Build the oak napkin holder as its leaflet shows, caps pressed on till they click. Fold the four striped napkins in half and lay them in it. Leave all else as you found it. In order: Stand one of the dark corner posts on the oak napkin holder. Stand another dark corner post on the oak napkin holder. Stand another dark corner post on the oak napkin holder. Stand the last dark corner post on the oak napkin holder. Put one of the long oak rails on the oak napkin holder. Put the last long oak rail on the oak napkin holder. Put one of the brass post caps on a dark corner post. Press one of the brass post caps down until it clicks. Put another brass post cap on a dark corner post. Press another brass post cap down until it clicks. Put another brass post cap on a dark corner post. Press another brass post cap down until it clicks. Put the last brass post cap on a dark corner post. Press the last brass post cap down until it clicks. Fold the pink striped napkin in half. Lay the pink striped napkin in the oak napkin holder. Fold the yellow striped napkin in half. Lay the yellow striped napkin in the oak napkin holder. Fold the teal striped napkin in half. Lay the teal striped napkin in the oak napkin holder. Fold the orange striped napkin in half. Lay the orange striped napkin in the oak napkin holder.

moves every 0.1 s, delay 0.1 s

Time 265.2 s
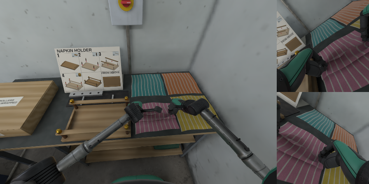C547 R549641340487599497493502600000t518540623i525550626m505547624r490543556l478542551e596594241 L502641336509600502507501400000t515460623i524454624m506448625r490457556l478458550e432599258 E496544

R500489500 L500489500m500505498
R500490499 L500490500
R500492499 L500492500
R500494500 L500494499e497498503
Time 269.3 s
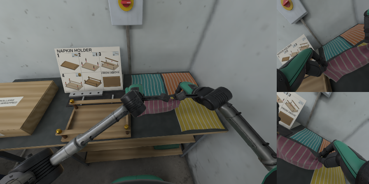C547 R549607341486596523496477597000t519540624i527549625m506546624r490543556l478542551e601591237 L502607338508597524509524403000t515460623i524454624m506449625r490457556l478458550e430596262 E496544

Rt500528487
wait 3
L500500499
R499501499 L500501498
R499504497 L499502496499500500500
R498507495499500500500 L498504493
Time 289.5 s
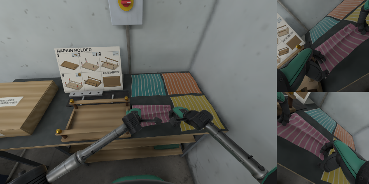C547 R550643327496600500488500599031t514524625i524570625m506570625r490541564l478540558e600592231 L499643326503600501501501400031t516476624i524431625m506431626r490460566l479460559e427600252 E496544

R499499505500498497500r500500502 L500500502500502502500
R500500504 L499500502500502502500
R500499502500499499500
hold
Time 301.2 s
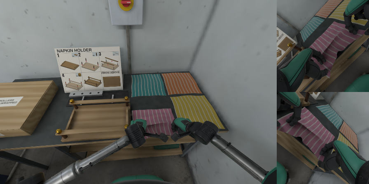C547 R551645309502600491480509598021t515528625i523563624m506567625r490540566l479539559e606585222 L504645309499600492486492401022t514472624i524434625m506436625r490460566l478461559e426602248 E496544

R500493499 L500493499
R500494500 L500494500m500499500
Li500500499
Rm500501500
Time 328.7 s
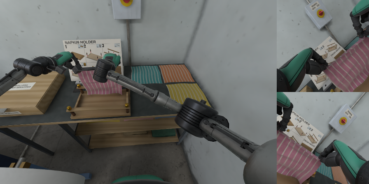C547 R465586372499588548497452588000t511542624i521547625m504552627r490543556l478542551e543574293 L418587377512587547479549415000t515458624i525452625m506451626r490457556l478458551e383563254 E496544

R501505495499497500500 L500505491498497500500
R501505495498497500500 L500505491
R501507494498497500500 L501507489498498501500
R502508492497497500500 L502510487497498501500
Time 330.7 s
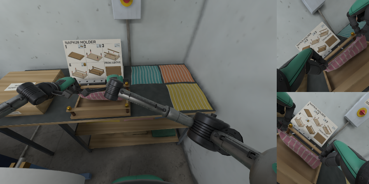C547 R467608354493595529480470593000t511542624i521547625m504552627r490543556l478542551e554584287 L419608352504595530489530405000t515457624i525452625m506451626r490457556l478458551e378562238 E496544

R501511490497499499500 L501510490497500501500
R501509493498499499500 L501508491497500500500
R501507495498499500500 L501506493498500500500
R501504496 L500504495
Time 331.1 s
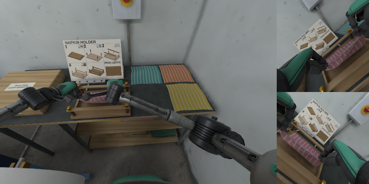C547 R467612351494596526478473594000t511542624i521547625m504552627r490543556l478542551e555586285 L420613347503596526489527404000t515457624i525452625m506451627r490457556l478458551e377561236 E496544

R500502497499500500500 L500503497499500500500
L500501499
hold
hold
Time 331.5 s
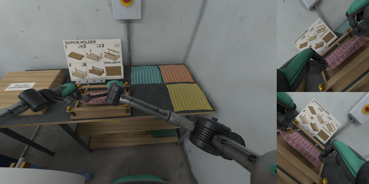C547 R467613350494597525478474594000t511542624i521547625m504552627r490543556l478542551e556586285 L420614346503597525489526404000t515457624i525452625m506451627r490457556l478458551e377561236 E496544

hold
R501497500 L500497500
R501494500501500500500 L500494500501500500500
R500491500 L500491500
R500489500501500500500 L500489499501500500500
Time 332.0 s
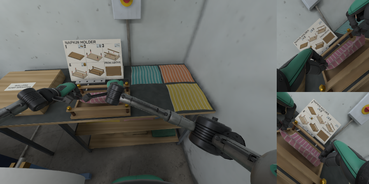C547 R467612350494597525478474594000t511542624i521547625m504552627r490543556l478542551e556586285 L420613346503597526489526404000t515457624i525452625m506451627r490457556l478458551e377561236 E496544

R500486500501500500500 L500486499501500500500
R501486500501500500500 L500486499501500500500
R500486499501500500500 L500486500501500500500
R500489499501500500500 L499489500501500500500
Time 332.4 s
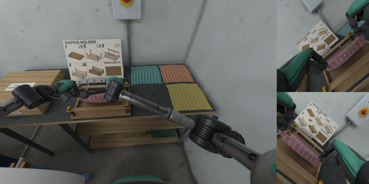C547 R467607350494596527478472594000t511542624i521547625m504552627r490543556l478542551e555585286 L420607346503596528489528405000t515457624i525452625m506451627r490457556l478458551e376558235 E496544

R500498499 L500498499
R501508499 L500508498
R501514499499500500500 L500514498499500500500
R500515499498500500500e502501499 L500515499498500500500
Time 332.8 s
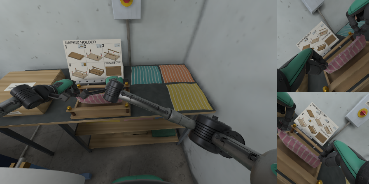C547 R467607349494596527478472593000t511542624i521547625m504552627r490543556l478542551e555585286 L420607346503596528489528405000t515457624i525452625m506451627r490457556l478458551e375557235 E496544

R500514499 L500513500
R500512499 L500512499499500500500
R500509499499500499500 L501509499
R500506499 L501507499499500500500
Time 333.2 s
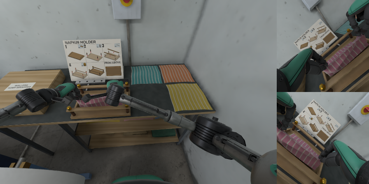C547 R467612349494596526478473594000t511542624i521547625m504552627r490543556l478542551e556586285 L420612346503596526489527404000t515457624i525452625m506451627r490457556l478458551e376560235 E496544

R500503499
hold
hold
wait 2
R500500503 L499501502
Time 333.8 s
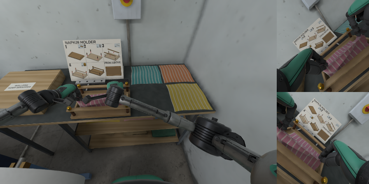C547 R467614349494597525478474594000t511542624i521547625m504552627r490543556l478542551e556587285 L420614345503597525489526404000t515457624i525452625m506451627r490457556l478458551e377561235 E496544

R500502506 L499502505
R500503509 L499503509
R500505512 L499504512
R499506514 L499506514
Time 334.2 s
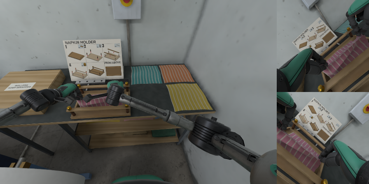C547 R467615351494597525478474594000t511542624i521547625m504552627r490543556l478542551e555586285 L420615348503597525489526404000t515457624i525452625m506451627r490457556l478458551e378562237 E496544

R499507514 L499507515
R499507514 L499507515
R499508514 L499508515
R499509514 L499509514
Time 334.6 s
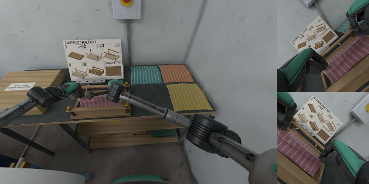C547 R466618357495597525478474594000t511542624i521547625m504552627r490543556l478542551e553585286 L419618354504597525489525404000t515457624i525452625m506451627r490457556l478458551e381567241 E496544

R499510514499499500500 L499510513500500501500
R499510513 L499510513
R499511513 L499511513499500500500
R499512512 L499511513
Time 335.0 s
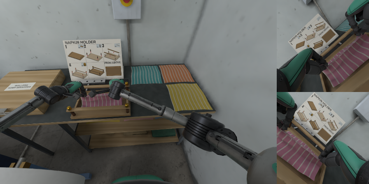C547 R466622363495597524477476594000t511542624i521547625m504552627r490543556l478542551e550584287 L419623360503597525489525404000t515457624i525452625m506451626r490457556l478458551e384571245 E496544

R499511512 L499511512
R500511510499500500500 L499511510500500501500
R500512509 L499511509499500501500
R500512508499500500500 L499512508
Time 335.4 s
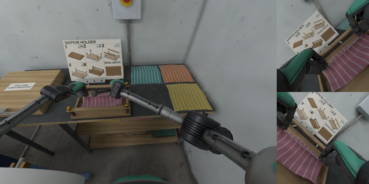C547 R466627368495597523477477594000t511542624i521547625m504552627r490543556l478542551e547583287 L418628364503597524489524403000t515457624i525452625m506451627r490457556l478458551e387574250 E496544

R500512507499500500500 L500513508499500500500
R500513507 L499513507
R499513506499500500500e493496503 L499512507499500500500
R499512506e493494504 L499511506
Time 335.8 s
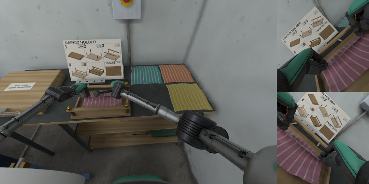C547 R465633371495598522477478595000t511542624i521547625m504552627r490543556l478542551e544582288 L418633367503598522489522403000t515457624i525452625m506451627r490457556l478458551e391576253 E496544

R500510506499500500500e494493504 L500511505
R500508504499500500500e495494504 L500508504
R500506502e497495504 L500505503499500500500
L500502502
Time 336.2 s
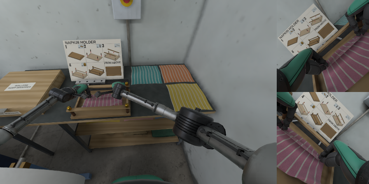C547 R465637373495598520477479595000t511542624i521547625m504552627r490543556l478542551e541580289 L418637369503598521489521403000t515457624i525452625m506451627r490457556l478458551e393577256 E496544

R500500501 L500500501
hold
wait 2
Rt506520492i499491496m501489493l500500501 Lt502482492i496509496m499510493r500500501
Rt505506497i502503500m502498496r500500503 Lt501495497i498499499m500499497r500502503l501502502
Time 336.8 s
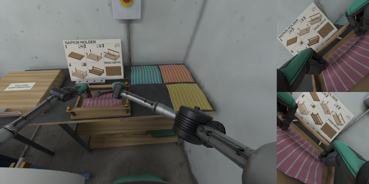C547 R465637373495598520477479595000t511542624i521547625m504552627r490543556l478542551e541579290 L418638370503598520489521403000t515457624i525452625m506451627r490457556l478458551e394578257 E496544

Rt504491500i502514501m502509498r500496506l501499504e501497503 Lt500509500i499488501m500488499r500502505l500501504
Rt503486500i501518501m501512498r500496507l501498505 Lt500515500i500486500m501484499r500502508l500502505
Rt502483501i500518500m500512499r500498507 Lt500518502i500484500m500485500r500501507l500501504
Rt501490501i500509500 Lt500510501i500491500m500492500l500500502
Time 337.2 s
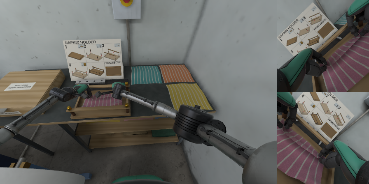C547 R465637373495598520477479595006t515537624i524558625m506559625r490540561l479541554e541578290 L418638370503598520489521403006t515463624i524443626m506442625r490459561l478460555e394578256 E496544

Rt500497500i500502500m500502501r500500502l500500502 Lt500503500i499496500m500498500l501500502
Rr500500501 Lr500500501
Rl500500502 Lt500499500i500501500l500500502
Ll500500502
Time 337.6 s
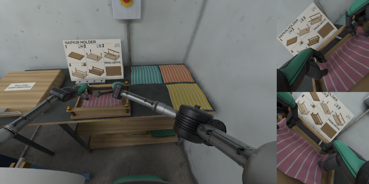C547 R465637373495598520477479595023t515528624i524566625m506566625r490540565l478540557e541578290 L418638370503598520489521403023t515472624i523434625m506434625r490460566l479460558e394578256 E496544

R500499501e500495504 L500500501
Rl500499501e501494505
L500499501
R500499500e501495504
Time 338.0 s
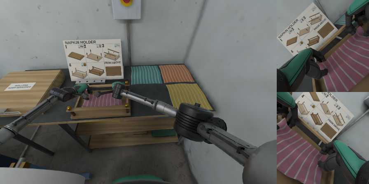C547 R465637374495598520477479595022t515528624i523566625m506565626r490540566l478540559e542577292 L418638370503598520489521403022t515472624i524435625m506434625r490460566l478461559e394578257 E496544

R500496500e502494505 L500496500
R500493500l501500500 L500493499
R500491499 L500490499
R500489499 L500490499
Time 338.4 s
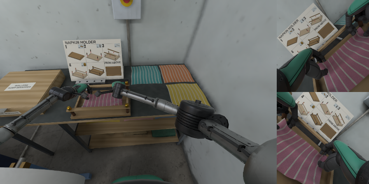C547 R465636373495598520477479595022t515528624i523566625m506565626r490540566l478539559e543575293 L418636370503598520489521403022t515472624i524435625m506434625r490460566l478461559e393577257 E496544

R501488499 L500488499
R500485499499500500500 L500485499
R501482498 L501481498499500500500
R501478498499500499500 L501479498
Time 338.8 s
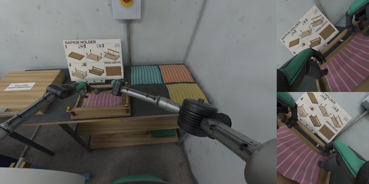C547 R465631373495598520477480595022t515528624i523566625m506565626r490540566l479539559e545574294 L418631370503598521489521403022t515472624i524435625m506434625r490460566l478461559e392576256 E496544

R501476498498500499500 L501476498498500501500
R500475498 L501476498
R501479498 L501478498498500500500
R501484498499500500500 L501483498e494491501
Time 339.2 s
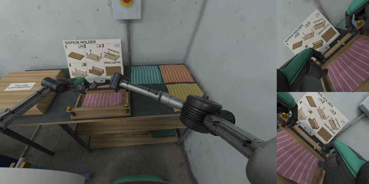C547 R466622372496598518477482596022t515528624i523566625m506565626r490540566l479539559e547572296 L418622369502598518489519402022t515472624i524435625m506434625r490460566l478461559e389573256 E496544

R501489499 L501489499
L500496499
hold
hold
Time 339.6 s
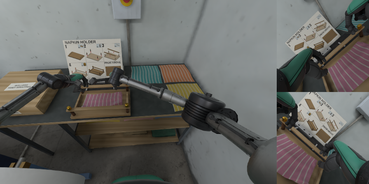C547 R466617372496598517477482596022t515528624i523566625m506565626r490540566l479539559e548571297 L418617368502598517489517402022t515472624i524435625m506434625r490460566l478461559e388570256 E496544

hold
R504499496t500494500i500506500m500506500 L504499496t500506500i500494500m500495500
R509498492501501500500t500489500i500511500m500512500e514501500 L509498492501500500500t500511500i500489500m500489500
R516498488t500484500i500516500m500516500 L515497487502501500500t500516500i500484500m500484500
R521497484502501500500t500483500i500517500m500517500 L520497484502501500500t500518500i500483500m500483500
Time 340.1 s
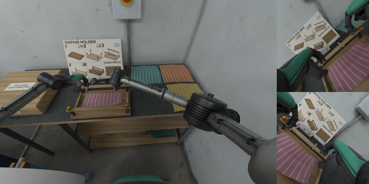C547 R468617370496598517477482596032t515524624i524571625m506571626r490540566l479539559e551571296 L420617367502598518489518402031t515476625i524430625m506430625r490460566l478461559e387570255 E496544

R527496479503501501500 L525496479503501499500t500513500
R530496476503501501500 L529495476503501499500
R533496475503501501500 L531495474503502500500
R534496475503501500500e540504488 L531496474503502500500
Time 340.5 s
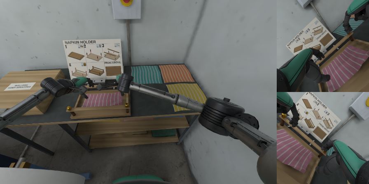C547 R478615362495598522479478595065t515507624i524587626m506587626r490540566l479539559e564574294 L430615359503598522488522403065t515493625i524413625m506413625r490460566l478461559e386571250 E496544

R535497475504501501500e540502486 L532497475505501499500
R536498477506502501500e540501483 L532498477507501498500
R537500478508501501500 L533499478508502498500
R537501480510501501500 L534500479509502498500
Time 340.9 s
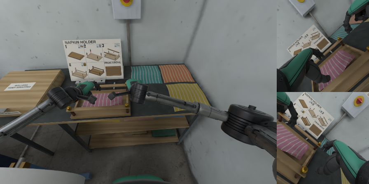C547 R492614352494596528481471594066t515507624i524587625m506587626r490540566l479539559e581576287 L443614349504596529486529405066t515494625i524413625m506413625r490460566l478461559e385574244 E496544

R538502480510501501500 L534501479510502498500
R538502480510501502500 L534501480510502498500
R538502480510501502500e537491471 L534501480510502498500
R538502481510501502500e535488471 L534501481510502498500e517521485
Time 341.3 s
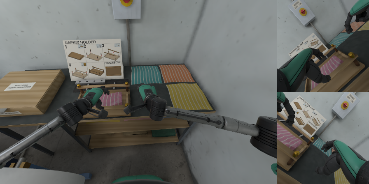C547 R507614345492591542483458589066t515507624i524587625m506587626r490540566l479539559e597576276 L457614341508591542484542411066t515494625i524413625m506413625r490460566l478461559e389581238 E496544

R538502481510501502500e533486470 L534501481510501498500e519521484
R538503481510501501500 L534502481511501498500
R538502483511501501500 L534501483511502498500
R539503485511502501500 L536502485511503498500
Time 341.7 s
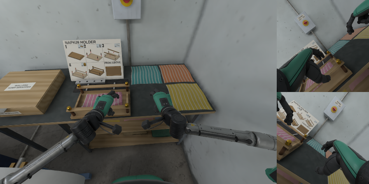C547 R523614337491583555486445582066t515507624i524587625m506587626r490540566l479539559e611570264 L471614334511583554484556418066t515494625i524413625m506413625r490460566l478461559e397590231 E496544

R540503488511503501500 L537502489511503497500
R541503491512504501500 L538503491512503497500e532519485
R541504494512504501500 L538503493513503497500e533517487
R541504495512504501500 L538502495513503497500e534515489
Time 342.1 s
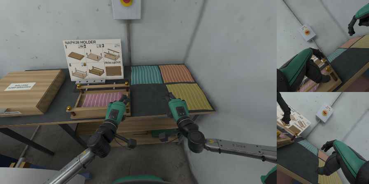C547 R539615332492573568490432572066t515507624i524587625m506587626r490540566l479539559e619563253 L486615329517573566483568429066t515494625i524413625m506413625r490460566l478461559e410599224 E496544

R541504495512504501500 L539502495512503497500e534513492
R540503495513505502500 L538502495512503497500e529510498
R535503495511504501500 L534503495510503497500
R529502496509503501500 L528502496509503497500
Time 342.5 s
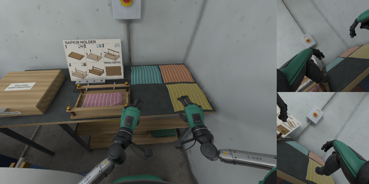C547 R556615330495560580496420559066t515507624i524587625m506587626r490540566l479539559e623557248 L503616327523560577484580443066t515494625i524413625m506413625r490460566l478461559e423604220 E496544

R522501498507503500500 L521501498507502498500
R515501498505502500500 L515501499505501499500
R508501499 L508500499
R503500500501501500500 L502500499501501500500
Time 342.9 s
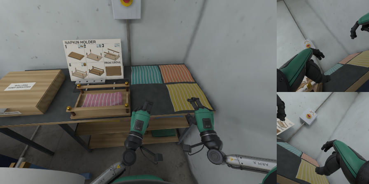C547 R565616329497551586498414551066t515507624i524587625m506587626r490540566l479539559e624556246 L512616326527551582484586451066t515494625i524413625m506413625r490460566l478461559e428606224 E496544

hold
hold
R500501500 L500500500
R500505500e500504500 L500504500e500504501
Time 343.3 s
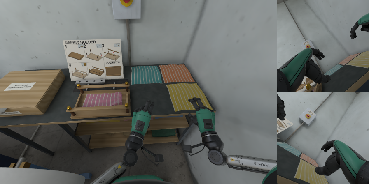C547 R567616329498550587498413550066t515507624i524587625m506587626r490540566l479539559e624556246 L513616326527550582484587453066t515494625i524413625m506413625r490460566l478461559e428606224 E496544

R500512500e500512498 L500511500e498511503
R500520500499500500500e501521497 L500520500499500500500e496519505
R500526500e500526497 L500526500e496523506
R500528500e499528498 L500528500e497523506
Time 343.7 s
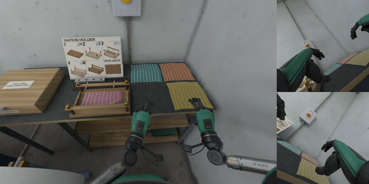C548 R567617328498550586498414550066t515507624i524587625m506587626r490540566l479539559e624557244 L513617325527550582484586452066t515494625i524413625m506413625r490460566l478461559e427605225 E496544

R500525500e500525499 L500525500e498522504
R500521500e501522500 L500521500e498522503
R500520500e501521501 L500521500e498522503
R500521500e501522501 L500521500e498522503
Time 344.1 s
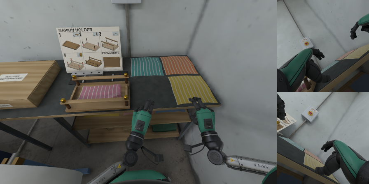C549 R567617325498551586498414551066t515507624i524587625m506587626r490540566l479539559e624557241 L513617321527551582484586452066t515494625i524413625m506413625r490460566l478461559e426604223 E496544

R500520500e501521501 L500520500e498522503
R500520500e501521501 L500520500e498522503
R500518500e501519502 L500518500e498522503
R500513500e502515503 L500512500e498522502
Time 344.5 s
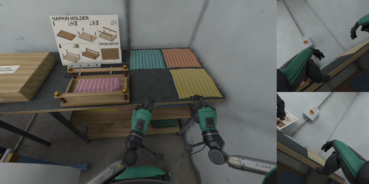C551 R567616321498551586498414551066t515507624i524587625m506587626r490540566l479539559e624556237 L514616317527551582484586452066t515494625i524413625m506413625r490460566l478461559e425603220 E496544

R499504500501500500500e502508501 Le498514502
L499500501501500500500
hold
hold
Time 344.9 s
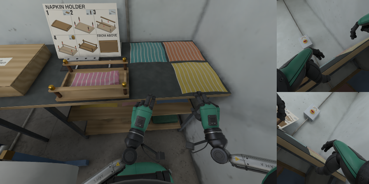C553 R567611318498550586498414550066t515507624i524587625m506587626r490540566l479539559e626552235 L514612315527550582484586452066t515494625i524413625m506413625r490460566l478461559e425602218 E496544

R501501500
R501501500
Re500502495
Re499506488
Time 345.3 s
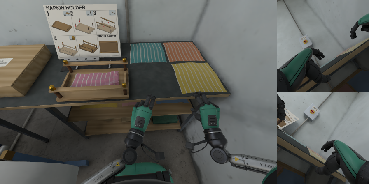C553 R567612318498550586499413550066t515507624i524587625m506587626r490540566l479539559e625553235 L514612315527550582484587453066t515494625i524413625m506413625r490460566l478461559e425602219 E496544

Re498508484
Re497510481
R500500500e496511478
Re494513475
